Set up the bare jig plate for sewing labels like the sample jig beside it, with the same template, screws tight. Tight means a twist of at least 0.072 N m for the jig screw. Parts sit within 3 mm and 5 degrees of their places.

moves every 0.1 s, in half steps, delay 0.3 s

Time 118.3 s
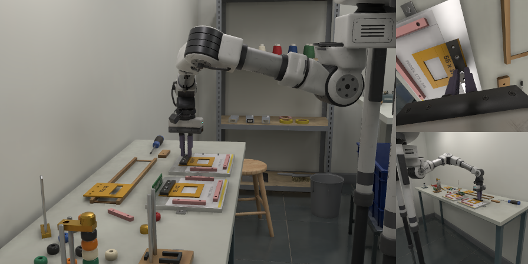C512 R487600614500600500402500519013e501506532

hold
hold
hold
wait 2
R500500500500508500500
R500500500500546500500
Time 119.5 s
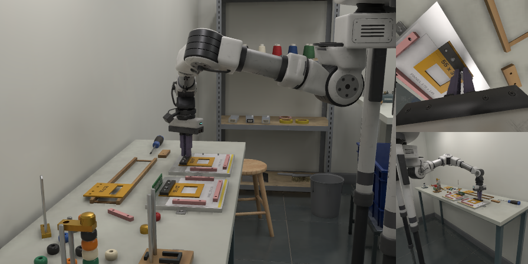C512 R487600614500600500417500556007e501508531

R500500500500614500500
R500500500500614500500
R500500500500614500500
R500500500500616500500
R500500500500616500500
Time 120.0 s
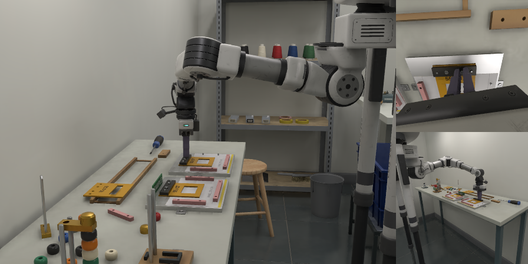C512 R487600614500600500507500600007e500513529

R500500500500614500500
R500500500500614500500
R500500500500614500500
R500500500500614500500
R500500500500614500500
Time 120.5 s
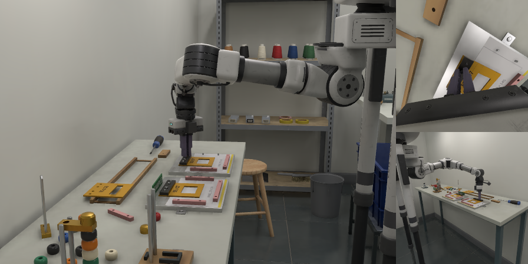C512 R487600615500600500590500544007e499516528

R500500500500614500500
R500500500500614500500
R500500500499614501500
R500500500500614503500
R500500500500616500500
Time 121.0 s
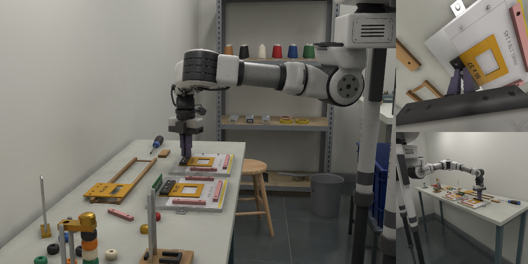C512 R487600615501600500583500445007e499520527

R500500500500616500500
R500500500500614500500
R500500500500614500500
R500500500500614500500
R500500500499614501500
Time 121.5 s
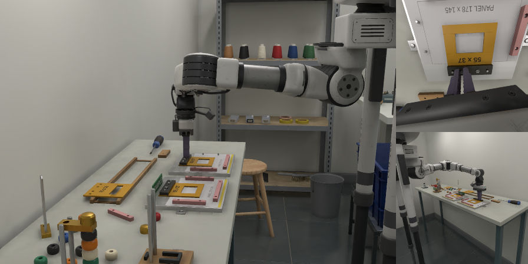C512 R487600614500600500494500400007e499522526

R500500500499614501500
R500500500500608500500
R500500500500568500500
R500500500500526500500
hold
